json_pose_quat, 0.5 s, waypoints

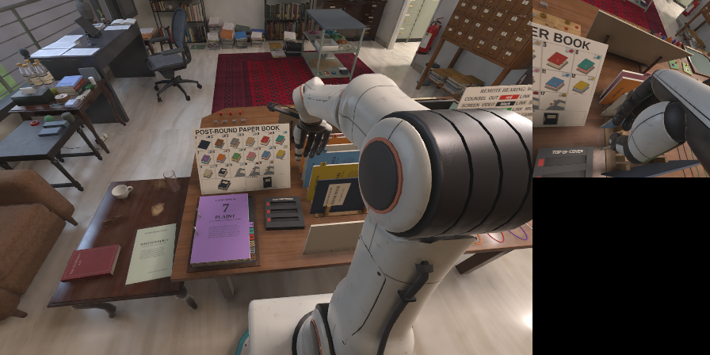R 629 -25 262, -9 10 -99, 87 -48 -13, 14, tips 22 50 175, 30 84 177, 6 87 177, -18 85 173, -39 88 155. Base. Camera 21 150 802, 68 -5 -73, -8 -100 0
{"arm": {"position": [0.629, -0.025, 0.262], "rotation": [0.065, -0.860, -0.506, 0.015], "gripper": 0.014, "thumb": [0.022, 0.050, 0.175], "index": [0.030, 0.084, 0.177], "middle": [0.006, 0.087, 0.177], "ring": [-0.018, 0.085, 0.173], "little": [-0.039, 0.088, 0.155]}, "base": [0.000, 0.000, 0.000]}

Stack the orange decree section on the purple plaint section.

{"arm": {"position": [0.692, -0.110, 0.288], "rotation": [-0.029, -0.765, -0.642, -0.042], "gripper": 0.011, "thumb": [0.022, 0.053, 0.175], "index": [0.030, 0.082, 0.177], "middle": [0.006, 0.086, 0.178]}}
